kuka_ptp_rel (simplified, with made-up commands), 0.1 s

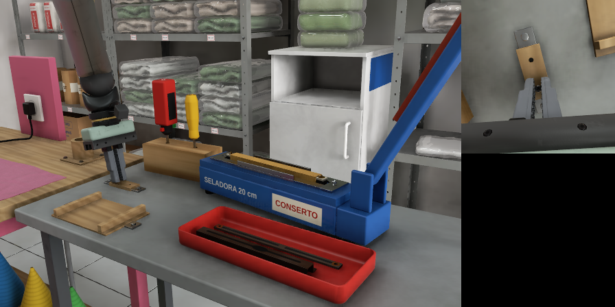R joints 15 58 24 89 -44 50 -32, 593 -24 822, -9 -19 -98, -91 42 0, 8. Torso joints 576. Base. Camera -240 -616 1169, 89 34 -29, 35 -94 -3

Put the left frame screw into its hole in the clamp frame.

PTP_REL {A1 0.27, A2 -0.78, A3 0.25, A4 0.30, A5 0.36, A6 0.45, A7 -0.36}
GRIP(0.0)
